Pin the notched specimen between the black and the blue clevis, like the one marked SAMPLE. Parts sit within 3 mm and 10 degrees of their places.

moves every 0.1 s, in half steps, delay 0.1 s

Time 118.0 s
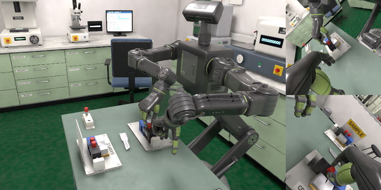C524 R507634476500600500420500440005t516533625i515563625m507545563r490543556l478542551e491582560 L521621423500600500528500404077t515499624i524408626m506407625r490460566l478461559e593578423

R501480504t500495500i500505500
R497462505t500487500i500511500m500500502r500498504l501498502
R477464515t500490500i500507500m500500506r500499504l501497503
R453474528m500500507r500498507l500499504
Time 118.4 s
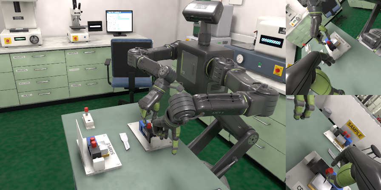C524 R506629477500600500420500440018t516525625i515571625m507545564r490542558l479541552e490579561 L521621423500600500528500404077t515499624i524408626m506407625r490460566l478461559e593578423

R431482539m500500506r500500504l500499503
R418486546m500499505
R410488550500502500500m500499504r500500502l500500502
R408488550l500500502
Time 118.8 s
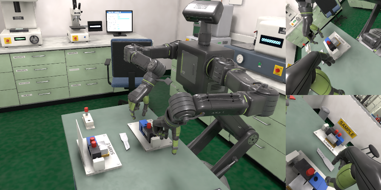C524 R490626485500600500420500441022t515521625i515573625m507544572r490541563l478539556e483577575 L521621423500600500528500404077t515499624i524408626m506407625r490460566l478461559e593578423

R410490550r500500502e477504564
R410492550r500500502l501500502e482508559 Le498494500
R411496552500502500500
R411498552r500499501l501500502
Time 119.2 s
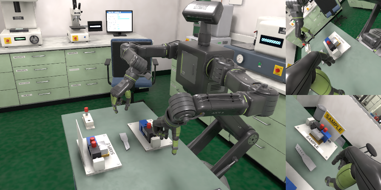C524 R470625496500600500419500441022t515521625i515573625m507543574r490541565l479539558e478578588 L521621423500600500528500404077t515499624i524408626m506407625r490460566l478461559e594578423

R410500550l500500501
R410502550500502500500
R410504550
R410504550
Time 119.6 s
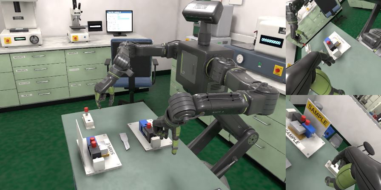C524 R450626506501600500418501442022t515521625i515573625m507543574r490540566l479539559e477579598 L521621423500600500528500404077t515499624i524408626m506407625r490460566l478461559e594578423

R414504549
R422506545498502500500
R440504535
R462502524
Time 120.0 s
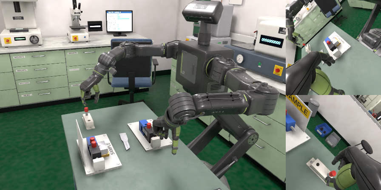C524 R432627516501600500418500443022t515521625i515573625m507543574r490540566l479539559e476581603 L521621423500600500528500404077t515499624i524408626m506407625r490460566l478461559e594578423

R482500512500500502500
R495498505
hold
hold
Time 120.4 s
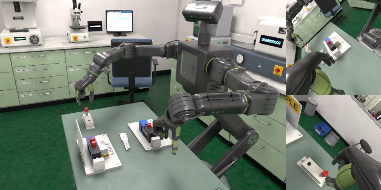C524 R428628518500600500418500443022t515521625i515573625m507543574r490540566l479539559e476581603 L521621423500600500528500404077t515499624i524408626m506407625r490460566l478461559e594578423

R503512503t500506500i500496500
R505524505
R505530505500502500500i500496500
R503526503t499505500i499496500
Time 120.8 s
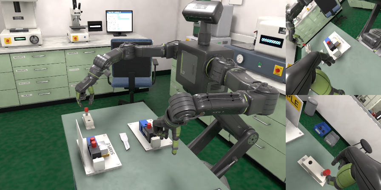C524 R428632518500600500418500443015t516526625i516569625m507543574r490540566l479539559e476583604 L521621423500600500528500404077t515499624i524408626m506407625r490460566l478461559e594578423

R502524502t499505500i499496500
R502520502i500495500
R503512503t500505500i500495500
Rt500505500i500495500
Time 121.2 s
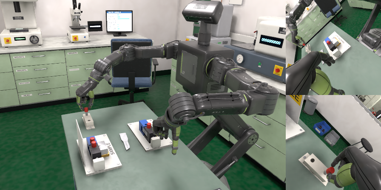C524 R429637518500600500417500444007t515531625i515564625m507543574r490540566l479539559e476585604 L521621423500600500528500404077t515499624i524408626m506407625r490460566l478461559e594578423

Rt500505500i500495500
Rt501503499i501496499
Rt501507497i501492497m500500498r500500498l500500498
Rt501512496i502488496m500500497r500500497l501500497
R500494502i502490496m500500497
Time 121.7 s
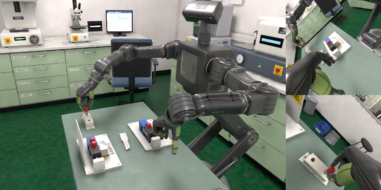C524 R429637519500600500417500444005t515532624i515562625m507544573r490540565l478539558e476585604 L521621423500600500528500404077t515499624i524408626m506407625r490460566l478461559e594578423

R502476502i502489497m500500497r500500497l501501497
R502458502m500500497r500500497
R508448500m500500497l500500498
R519446494m500500497r500500497l500500498
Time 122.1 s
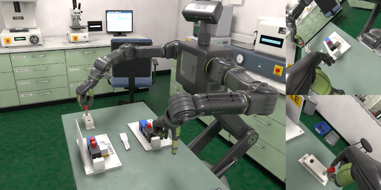C524 R429631518500600500417500444004t515533624i516562625m507544569r490540561l479540555e476582604 L521621423500600500528500404077t515499624i524408626m506407625r490460566l478461559e594578423

R541452481
R563460470500498500500t502512496m500500497r500501497l500501498
R578464465
R586464461m500500497l500501498
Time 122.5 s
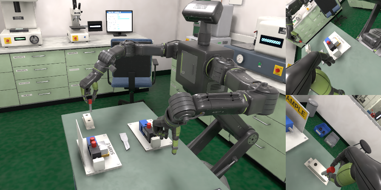C524 R439622513500600500418500443004t515533624i516562625m507544566r490541558l479540553e476577602 L521621423500600500528500404077t515499624i524408626m506407625r490460566l478461559e594578423

R591468458500498500500m500501498r499501499
R593474458
R595482455
R595488455500498498500m500501499r500501499l500501500
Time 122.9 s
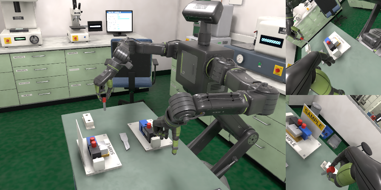C524 R459616504499600500418500442005t515533624i516562626m507545563r490542557l478541551e478572593 L521621423500600500528500404077t515499624i524408626m506407625r490460566l478461559e594578423

R593494458
R593496458500498500500
R595498455e519500435
R595500455500498500500
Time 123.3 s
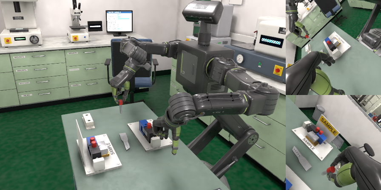C524 R479615493500600500419500441005t515533624i516562626m507546563r490542556l478542551e481571581 L521621423500600500528500404077t515499624i524408626m506407625r490460566l478461559e594578423

R591504458
R582508464
R564510472
R541510483
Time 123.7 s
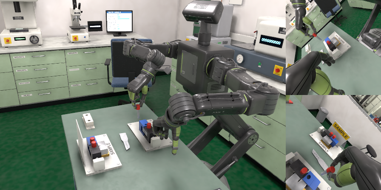C524 R498617484500600500420500441005t515533624i516562626m507546563r490542556l478542551e486570568 L521621423500600500528500404077t515499624i524408626m506407625r490460566l478461559e594577423

R519506494
hold
hold
hold
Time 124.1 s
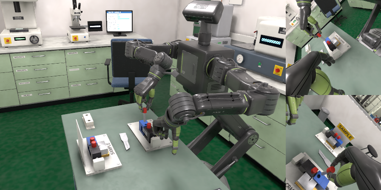C524 R501618482500600500419500441005t515533624i516562626m507546563r490542556l478542551e487571566 L521621423500600500528500404077t515499624i524408626m506407625r490460566l478461559e593577423

R509504504498498500500
R513510505497498503500
R511512506497500505500
R509510506
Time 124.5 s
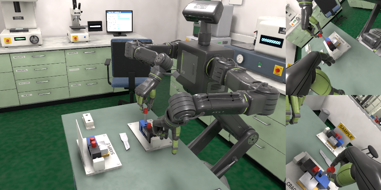C524 R503620483499600499420498440005t515533624i516562626m507546563r490542556l478542551e487572566 L521621423500600500528500404077t515499624i524408626m506407625r490460566l478461559e594577423

R505506505
hold
hold
hold
R500502502
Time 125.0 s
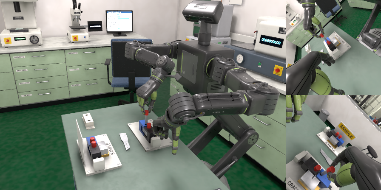C524 R503621483498600498420497440005t515533624i516562626m507546563r490542556l478542551e487572566 L521621423500600500528500404077t515499624i524408626m506407625r490460566l478461559e594577423

R500508502t502511497r500501499
R503512503
R503516503
R502522502
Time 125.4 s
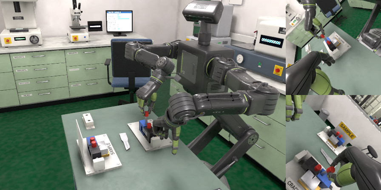C524 R504624483498600499420497440005t516533624i516562626m507546563r490543556l478542551e487574566 L521621423500600500528500404077t515499624i524408626m506407625r490460566l478461559e594577423

R502526502
R502528502
R501532504
R501528504e501530496
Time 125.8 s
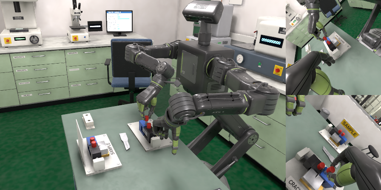C524 R504630483498600499420498440005t516533624i516562626m507546563r490543556l478542551e487577566 L521621423500600500528500404077t515499624i524408626m506407625r490460566l478461559e594577423

R500520502e502534498
R500510502e503528495
Re502518498
hold
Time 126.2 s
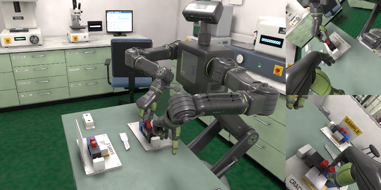C524 R504634483498600498420497440005t516533624i516562626m507546563r490543556l478542551e487583566 L521621423500600500528500404077t515499624i524408626m506407625r490460566l478461559e593578423

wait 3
R501502504t501505498i501494498
Rt499500500i500499500
Rt500498500i500502500
R503496503t500496500i500504500
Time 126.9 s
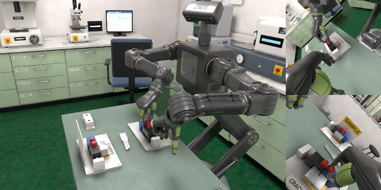C524 R504635483498600498420497440007t516532624i516563626m507546563r490543556l478542551e487583566 L521621423500600500528500404077t515499624i524408626m506407625r490460566l478461559e593578423

R503476503t500489500i500510500m500500502r500499502l500499501
R502456508t500485500i500515500m500499506r500496503l501498505
R496450529i499510500r500499505l500499503
R491452553t499494500m499500506r500499503l501499505
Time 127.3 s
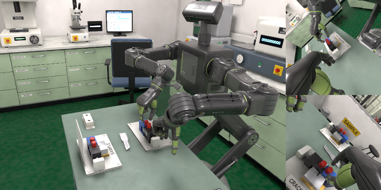C524 R504629484498600498420497440024t516520624i516575626m507545566r490541558l478540554e486579568 L521621423500600500528500404077t515499624i524408626m506407625r490460566l478461559e593578423

R485446575m499500505r500501505l501499504e473482557
R484442587m500499505e472478571 Le500498498
R483442592r500501503l500499502e475470577
R486448587r500500502l500500501e481476574
